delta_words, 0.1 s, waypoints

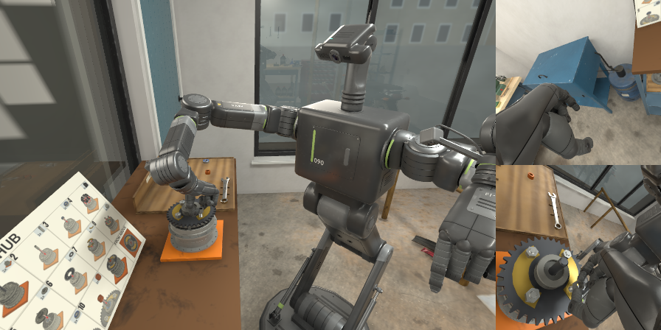R -141 478 675, 0 100 0, 56 0 83, 5, tips 18 32 106, 18 60 108, 7 45 63, -10 43 56, -22 42 51. L 290 317 295, -1 100 1, 74 0 68, 33, tips 15 -14 124, 15 -80 125, 6 -43 74, -10 -40 66, -21 -39 60. Base. Camera 617, 0 43 90, 100 0 0

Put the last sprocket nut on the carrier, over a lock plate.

R right 0 tipaway 0 close 5t500505497i501493496m500499500r500500500l500500500 L left 1 tipaway 0 close 1t499500500m500500500r500500500l500500500 B500500501
